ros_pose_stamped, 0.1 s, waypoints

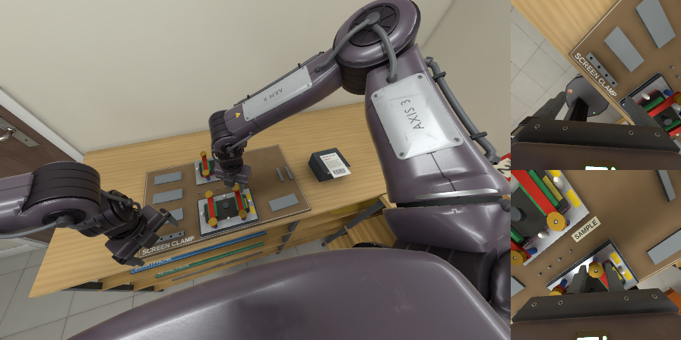R 450 -38 81, 0 0 -100, -52 -86 0, 34. L 316 211 118, 0 0 -100, 68 -74 0, 110. Base. Camera 127 -19 622, 57 -16 -81, -27 -96 0
right_pose: {position: {x: 0.4501, y: -0.0379, z: 0.0808}, orientation: {x: 0.964, y: -0.268, z: -0.002, w: 0.001}}
right_gripper: {position: 0.0343}
left_pose: {position: {x: 0.3164, y: 0.2111, z: 0.1182}, orientation: {x: 0.932, y: 0.362, z: 0.000, w: 0.001}}
left_gripper: {position: 0.1100}
base: {forward: 0.0000, left: 0.0000, turn_left: 0.000}

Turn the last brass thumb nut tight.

right_pose: {position: {x: 0.4503, y: -0.0382, z: 0.0811}, orientation: {x: 0.979, y: 0.205, z: 0.000, w: -0.001}}
left_pose: {position: {x: 0.3162, y: 0.2110, z: 0.1184}, orientation: {x: 0.929, y: 0.369, z: 0.000, w: -0.001}}
base: {forward: -0.0002, left: 0.0006, turn_left: 0.000}
